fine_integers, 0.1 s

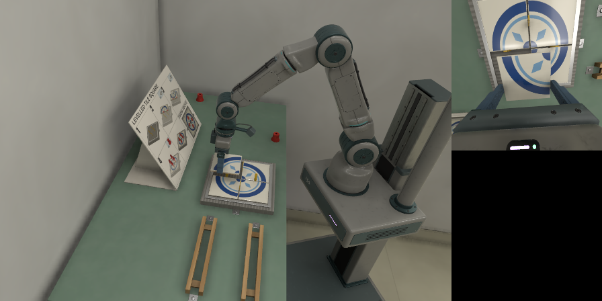R 498 -133 92, 1 0 -100, 39 92 0, 99. Base. Camera 809 797 915, -26 -74 -62, -96 27 7
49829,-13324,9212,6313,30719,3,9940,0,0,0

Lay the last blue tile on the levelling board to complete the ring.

48159,-16226,9095,6335,30746,-26,8800,2,0,-2
